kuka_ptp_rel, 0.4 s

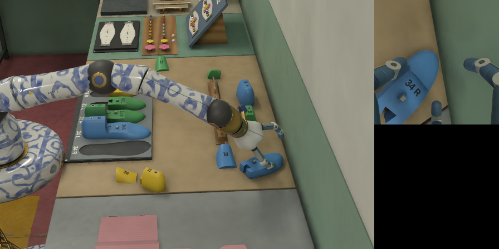R joints 0 70 -21 43 64 42 -7, 852 -10 66, 63 30 -72, 70 -62 35, 92, tips 0 -56 147, 46 26 147, -46 26 147. Torso joints 488. Base. Camera 584 -1359 1078, 2 83 -56, 100 -3 -2

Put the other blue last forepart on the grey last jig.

PTP_REL {A1 0.54, A2 0.83, A3 1.11, A4 -0.02, A5 0.67, A6 -0.80, A7 -2.02}
GRIP(93.8)
